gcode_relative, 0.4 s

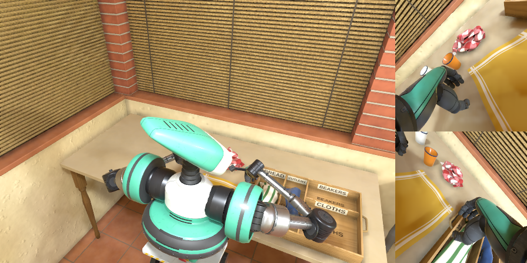R 442 -112 939, 1 0 -100, 95 30 1, 43, tips 15 17 124, 21 76 125, 4 76 125, -13 77 121, -28 78 109. L 449 211 888, 0 0 -100, -100 3 0, 44, tips 14 -18 124, 21 -76 126, 4 -76 126, -12 -77 121, -28 -78 109. Base. Camera -594 -336 1915, 76 37 -54, 43 -90 -1

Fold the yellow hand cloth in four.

T1 G91 G1 X-14.3 Y32.2 Z-19.9 A0.2 B0.1 C-12.3 S43.4
T2 G91 G1 X-8.9 Y-13.6 Z-18.9 A-0.4 B-0.2 C-0.5 S43.6
